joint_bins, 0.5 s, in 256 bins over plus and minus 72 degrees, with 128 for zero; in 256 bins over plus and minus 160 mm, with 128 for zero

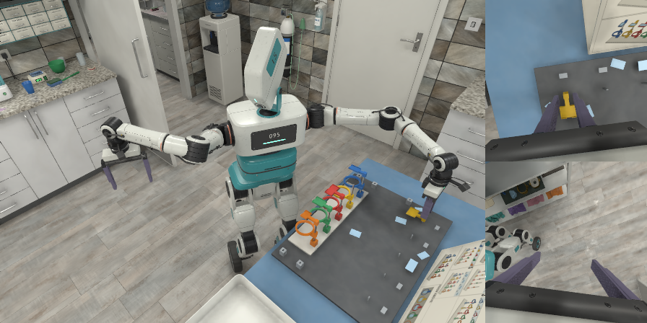R joints 117 16 67 97 62 100 59, 170 -604 235, 0 0 -100, 0 -100 0, 128. L joints 106 56 -112 59 -80 84 -150, 546 513 68, 5 3 -100, 50 -87 0, 34. Torso joints 326. Base. Camera 1174 -387 1079, -75 18 -64, 27 96 -5

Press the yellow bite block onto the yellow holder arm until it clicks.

128 128 128 128 128 128 128 255 122 127 128 126 128 123 127 69 128 128 128 128
